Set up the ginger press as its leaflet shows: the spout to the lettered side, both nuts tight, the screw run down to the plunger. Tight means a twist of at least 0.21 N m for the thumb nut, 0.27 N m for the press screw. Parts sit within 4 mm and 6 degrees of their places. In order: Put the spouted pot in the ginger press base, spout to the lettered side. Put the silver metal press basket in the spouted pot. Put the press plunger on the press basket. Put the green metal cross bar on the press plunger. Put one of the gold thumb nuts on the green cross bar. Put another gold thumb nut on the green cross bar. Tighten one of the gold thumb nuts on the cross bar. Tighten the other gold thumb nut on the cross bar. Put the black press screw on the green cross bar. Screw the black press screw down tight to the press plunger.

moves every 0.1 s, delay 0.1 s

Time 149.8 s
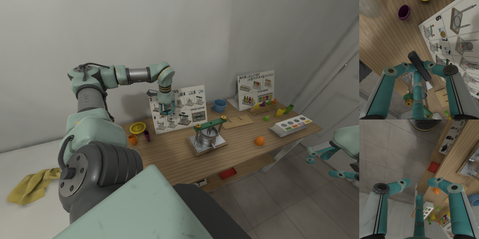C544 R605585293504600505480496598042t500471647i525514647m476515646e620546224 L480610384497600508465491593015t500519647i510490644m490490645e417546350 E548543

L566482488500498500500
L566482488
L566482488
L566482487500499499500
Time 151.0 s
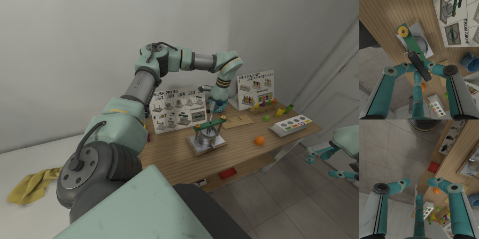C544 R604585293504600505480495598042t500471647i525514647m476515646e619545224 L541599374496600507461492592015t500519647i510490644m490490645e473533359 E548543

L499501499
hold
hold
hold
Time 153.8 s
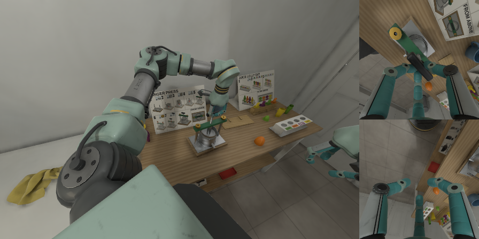C544 R604585293504600505480496598042t500471647i525514647m476515646e620545224 L542605373501599511490489599014t500519647i508489644m491491644e471535360 E548543

L497499498500547500500
L497499498500547500500
L497499499500548500500
L497499499500548500500
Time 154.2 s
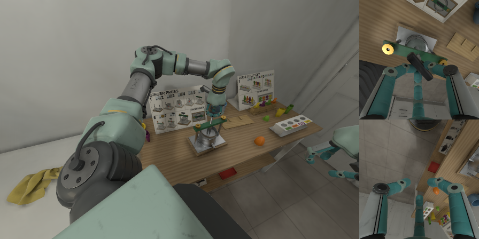C544 R604585293504600505480496598042t500471647i525514647m476515646e620545224 L541605373506599509538489592014t500519647i508489644m491491644e468535360 E548543

L498499499500548500500i499509498m505505497
L498499499500547500500
L498499500500548500500
L498499500500548500500
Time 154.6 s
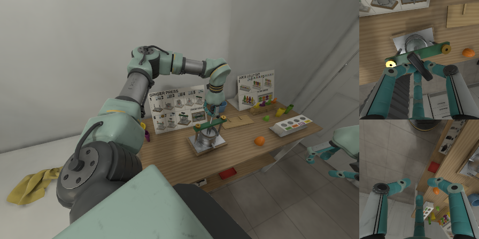C544 R604585293504600505480496598042t500471647i525514647m476515646e620545224 L540605374510599504581489557014t500519647i508490644m491491644e465535360 E548543

L498499500500547500500i498510497
L499499500500544500500
L499499500500539500500
L499499499500527500500
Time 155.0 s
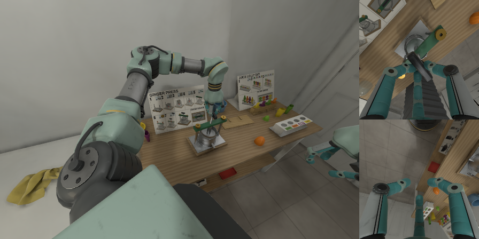C544 R604585293504600505480496598042t500471647i525514647m476515646e620545224 L540605375511599498599489507014t500519647i509490644m491491644e464535360 E548543

hold
hold
hold
hold
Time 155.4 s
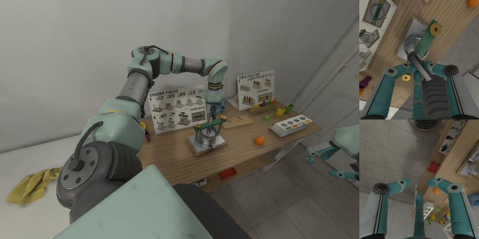C544 R604585293504600505480496598042t500471647i525514647m476515646e620545224 L540605375511599496599489489014t500519647i509490644m492491644e465535360 E548543

L502499497t500494498i499505499m502503499
L503498497t500499500i499500500m500500501
L502498498501500502500t500502500i501499500m499499500
L499498498501500504500t500503500i503499500m497499500
L497498496502500505500t500504500i504499500m496499500
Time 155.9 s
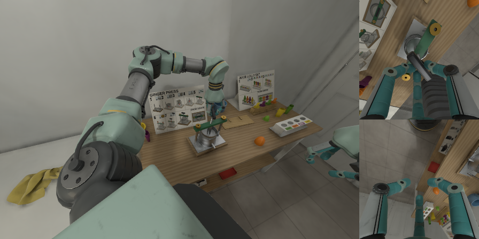C544 R604585293504600505480496598042t500471647i525514647m476515646e620545224 L540605375509600497599491489018t500522648i509488644m491489645e467535360 E548543

L495498494502500506500t500507500i510497501m490497501
L493498491503500506500t500514499i517494501m482493501
L490498490502500506500t500520499i524490502m476489502e507492498
L488498488t500523499i526488501m474487501
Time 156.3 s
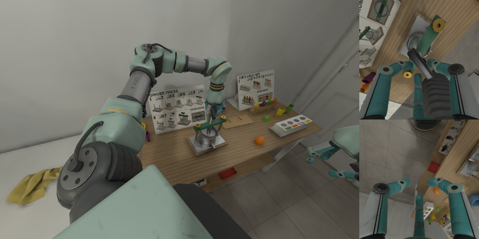C544 R604585293504600505480496598042t500471647i525514647m476515646e620545224 L538605373502600499599498489047t500535647i525483646m475484646e468533360 E548543

L484499487i519491501
L480499486m488495500
L476499487i505498500
L471499493
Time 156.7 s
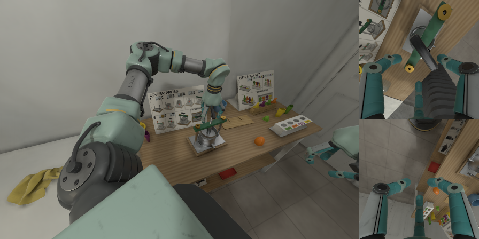C544 R604585293504600505480496598042t500471647i525514647m476515646e620546224 L532605369500600500599500489085t500552647i543475647m457475647e462532360 E548543

L468499500t500499500
L469499513t500497500
L474499525
L488499534t500496500
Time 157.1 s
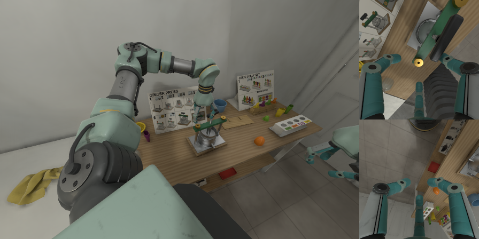C544 R604585293504600505480495598042t500471647i525514647m476515646e620546224 L522605372500600499599500489087t500554647i544474647m456475647e453533360 E548543

L503500537t500495500
L521500531
L533500520
L539499502
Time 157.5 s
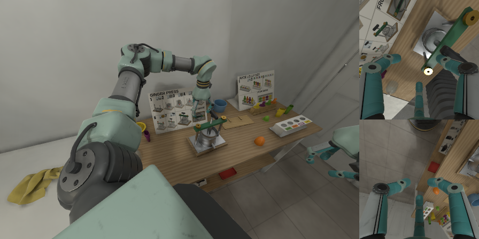C544 R605585293504600505480496598042t500471647i525514647m476515646e620546224 L525606383500600499599500489083t500547646i544474647m456475647e457534360 E548543

L537499486t500503500
L526499470501500500500t500504500
L512499461t500505500
L494499459t500505500
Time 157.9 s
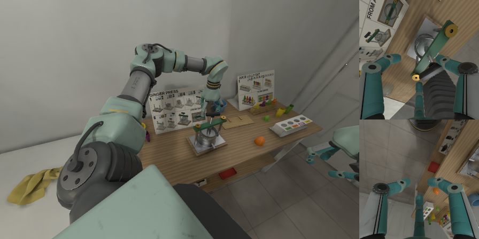C544 R604585292504600505480496598042t500471647i525514647m476515646e620546223 L536606377500600499599500489084t500549646i544474647m456475647e468533359 E548543

L479498464t500504500
L467499478t500502500
L461499493
L463500512t500498501e473501499
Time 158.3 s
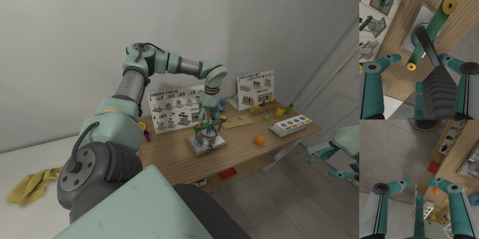C544 R604585293504600505480495598042t500471647i525514647m476515646e620546224 L529606369500600500599500489088t500555646i544474647m456475647e461533360 E548543

L471500526t500496501
L488500536t500495500
L504500538t500494500
L522499530t500495500
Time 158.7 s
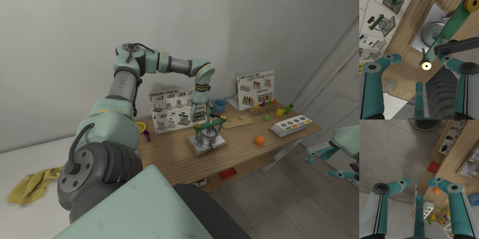C544 R604585293504600505480495598042t500471647i525514647m476515646e620546224 L522607379500600499599500488086t500551647i544474647m456475647e455533360 E548543

L533499519
L539499501
L537499485t500502500
L526499470t500504500
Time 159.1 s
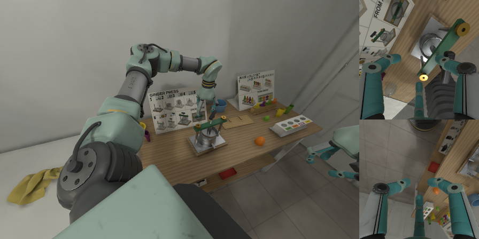C544 R604585293504600505480496598042t500471647i525514647m476515646e620545224 L531607383500600499599500489082t500546647i544474647m456475647e464534360 E548543

L512499461t500505499
L493499459t500506499
L478498464
L465499479t500502500
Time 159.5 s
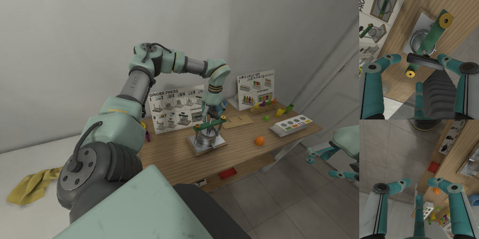C544 R604585292504600505480496598042t500471647i525514647m476515646e619545224 L533607370500600500599500489087t500553646i544474647m456475647e464533360 E548543

L460499494
L463500513t500497500
L472500526
L489500536t500495500
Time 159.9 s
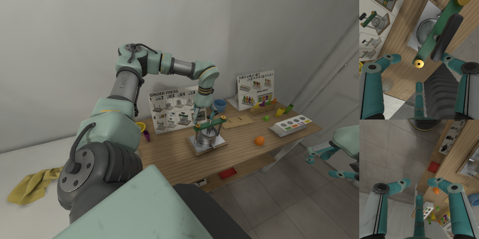C544 R604585293504600506480495598042t500471647i525514647m476515646e620545224 L522607372500600500599500488088t500555646i544474647m456475647e453534360 E548543

L505500537t500494501
L522500530
L534499518t500497501
L539499500t500501500
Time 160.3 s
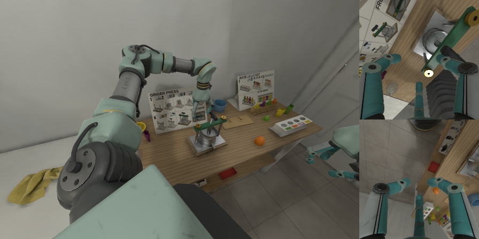C544 R604585293504600505480496598042t500471647i525514647m476515646e620546224 L525608383500600499599500488083t500548647i544474647m456475647e458534360 E548543

L537499485
L525499469t500504500e522496498
L511499461t500505500
L493498459t500505500
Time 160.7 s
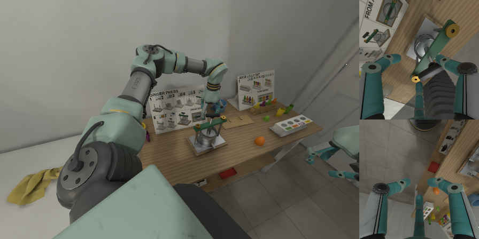C544 R604585292504600505480496598042t500471647i525514647m476515646e620546223 L536608376500600500599500489084t500549647i544474647m456475647e468533359 E548543

L478498465t500504500
L465499479
L460500495
L464500513
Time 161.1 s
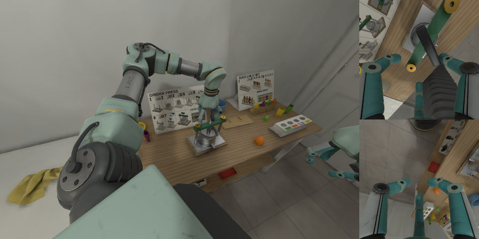C544 R604585293504600506480495598042t500471647i525514647m476515646e620546224 L527608369500600500599500489088t500555647i544474647m456475647e458533360 E548543

L473500527t500496500
L489499536
L505499537t500495499
L523499530t500496499
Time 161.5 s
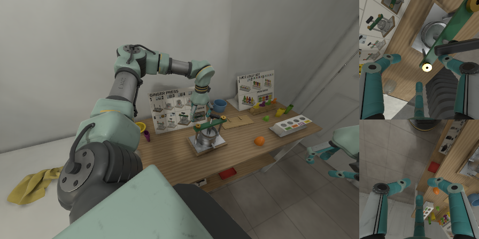C544 R604585293504600505480495598042t500471647i525514647m476515646e620546224 L521609378500600499599500488086t500552647i544474647m456475647e453534360 E548543

L534500518
L539500500
L536499483
L525499469t500504501
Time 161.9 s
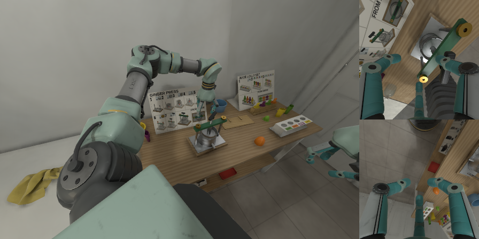C544 R604585293504600505480496598042t500471647i525514647m476515646e620546224 L533609382500600499599500489083t500547646i544474647m456475647e467535360 E548543

L512498461t500505501
L498499463t500505501
L488498470t500504501
L485499480
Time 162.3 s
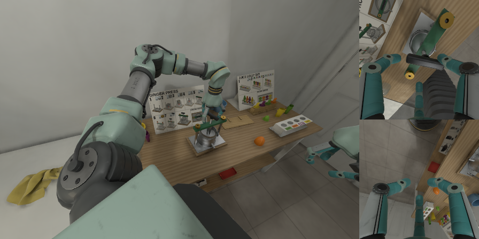C544 R604585292504600505480496598042t500471647i525514647m476515646e620546224 L535609372500600500599500489086t500552647i544474647m456475647e467534360 E548543

L486499487
Lt500498500
Lt500497499
Lt500496499
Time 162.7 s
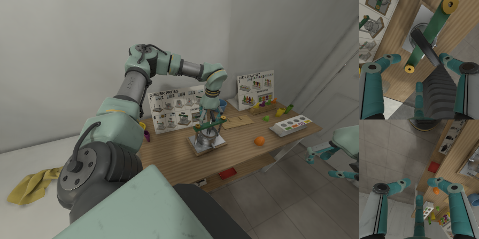C544 R604585293504600505480496598042t500471647i525514647m476515646e620546224 L532609368500600500599500489088t500554647i544474647m456475647e463534360 E548543

Lt500496499
Lt500495500
L498498498
Lt500495500
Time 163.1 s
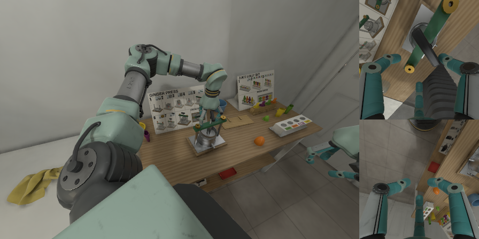C544 R604585293504600505480496598042t500471647i525514647m476515646e620546224 L531609368500600499599500489086t500552647i544474647m456475647e463534360 E548543

hold
hold
Lt500496500
L500498499t500498500i497502500m503501500
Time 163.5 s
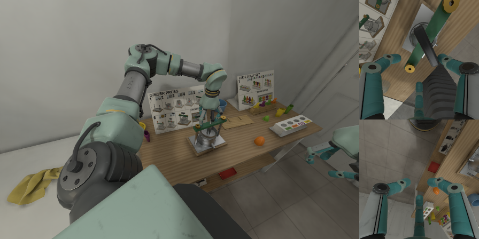C544 R604585293504600505480496598042t500471647i525514647m476515646e620546224 L531609368500600499599500489086t500551647i544474647m456475647e463534360 E548543

L502498501t500499500i490506500m510506500
L505498504t500501500i490506500m510506500
L509498507i490506500m510506500
L513498509i490506500m511506500
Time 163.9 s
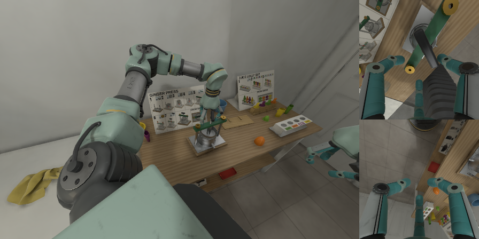C544 R604585293504600505480496598042t500471647i525514647m476515646e620546224 L533609370500600499599500489072t500551647i535480647m465480647e464534360 E548543

L515498510i489506500m511506500
L515498510i489506500m511506500
L512498508i489506500m511506500
L509498506i489507500m511506500
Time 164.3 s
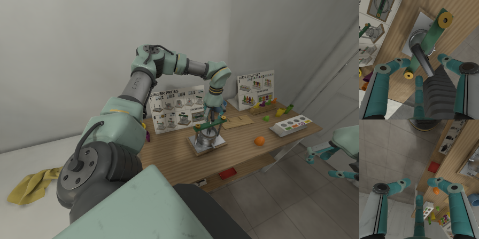C544 R604585293504600505480496598042t500471647i525514647m476515646e620546224 L538609374500600499599500489054t500552647i523487647m477487647e470534360 E548543

L505498503i489506500m511506500
L503498501501501500500t500492500i494504497m506504497
L501498500501510500500t500497500i497502499m503502499
L500499500500521500500t500490500i498501500m502501500
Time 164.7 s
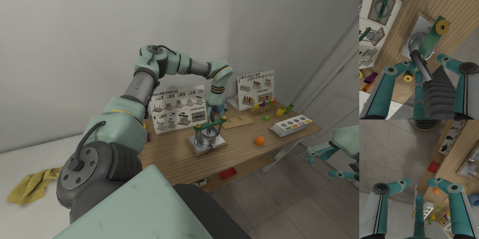C544 R604585293504600505480496598042t500471647i525514647m476515646e620546224 L539609375500600500599500488037t500549647i513492646m486492646e472534360 E548543

L501498500500535500500t500488500i502499501
L501499500500545500500t500488500
L502499500500551500500t500488500m501501500
L502499501500553499500t500487500
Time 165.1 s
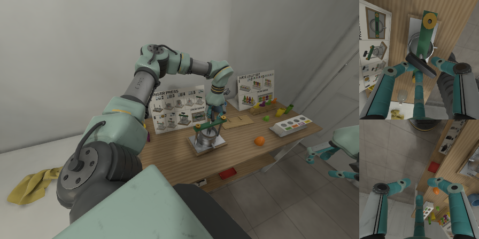C544 R604585293504600505480496598042t500471647i525514647m476515646e620546224 L540609376499600500586500449029t500536647i512489646m487492647e472534360 E548543

L503498500500551500500t500487500e508497498
L503498499500548500500t500487500
L503498499500542500500t500494499i501504500m503501499
L502499499500537500500t500491495i491511494m513507493
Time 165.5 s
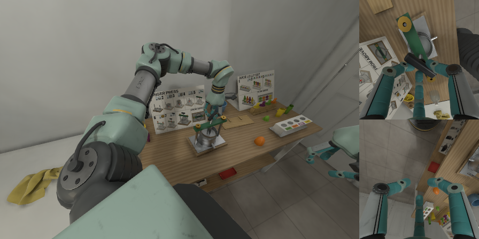C544 R604585293504600505480496598042t500471647i525514647m476515646e620546224 L540609376499600500543500410021t500524648i512487646m488493647e474533359 E548543

L501499499500532500500t500484491i483517488m521512486
L501499498500528500500t500479488i480520483m523514482
L500498497500524500500t500478489i485518487m520512484
L500497497500519500500i491516491
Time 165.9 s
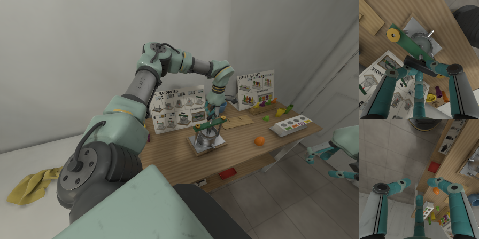C544 R604585292504600505480496598042t500471647i525514647m476515646e620545224 L541609376500600500504500400013t500525646i500490641m493496644e474532359 E548543

L499497497500513500500t500479490i495515494m521512484
hold
hold
Li496516494
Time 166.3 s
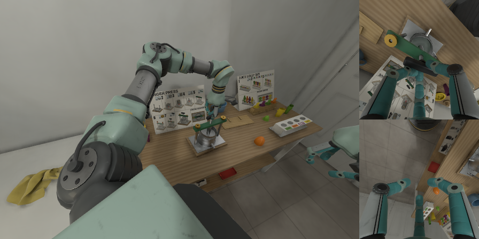C544 R604585292504600505480496598042t500471647i525514647m476515646e620545224 L541609376500600499493499400013t500525646i500489641m492496644e474532359 E548543

hold
L498498497501502500500i497517495m521513484
L499498497501505500500
L499498497500509500500
L499498497500513500500i498518495m521514483
L499498496500516501500
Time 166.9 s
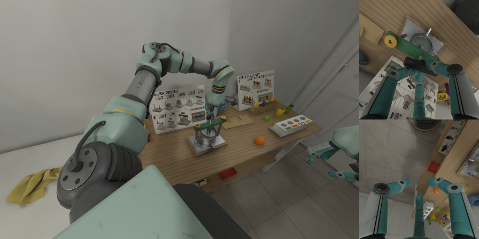C544 R604585292504600505480496598042t500471647i525514647m476515646e620545224 L541609376500600500489500401013t500525646i500489641m492497644e474532359 E548543

L499498496500517501500
L498498496500515501500t499478489i500518495
L498498496500511500500
Lt499478489i503519496m522514482
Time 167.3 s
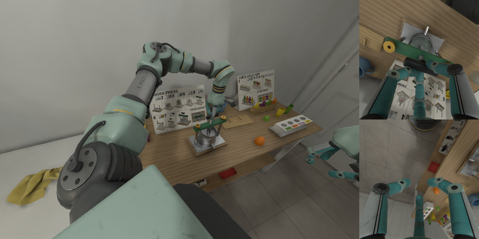C544 R604585292504600505480496598042t500471647i525514647m476515646e619545223 L541609376500600500473500404014t500525646i498489641m491497644e474532358 E548543

hold
Lt499477489i506520497
Lt499477489i507520498
L499498497500500500500t499477489m523514481
Lt499477489i508520498
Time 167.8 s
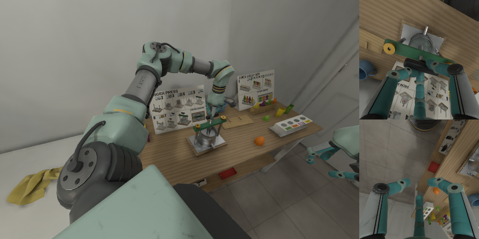C544 R604585292504600505480496598042t500471647i525514647m476515646e619545223 L541609376501600500469500405015t500526646i498489641m491498645e474532358 E548543

Lt499477489i509520499
Lt498477489m524513481
L500498498500500500500t498477489
Lt498477488m524513480
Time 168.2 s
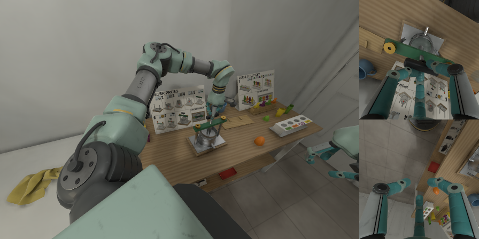C544 R604585292504600505480496598042t500471647i525514647m476515646e620545223 L542609376501600499471500404014t500526646i498489641m491498644e474532359 E548543

Lt498477488
Li509519498m523514480
hold
L500498498500500500500i510519499
Lt500476489m522514481
